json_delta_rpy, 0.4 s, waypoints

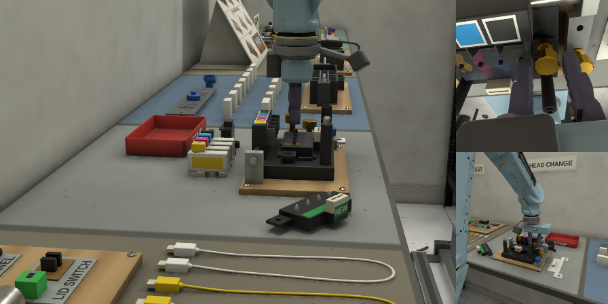R 443 -18 924, 0 0 -100, 8 -100 0, 27. Base. Camera 406 961 1141, 13 -95 -27, -99 -14 -1

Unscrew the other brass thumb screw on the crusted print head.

{"arm": {"position": {"x": 3.5, "y": -3.0, "z": 0.1}, "rotation": {"roll": 0.0, "pitch": 0.0, "yaw": -15.9}, "grip": 0.17}, "base": {"forward": 0.0, "left": 0.1, "turn_left": 0.0}}
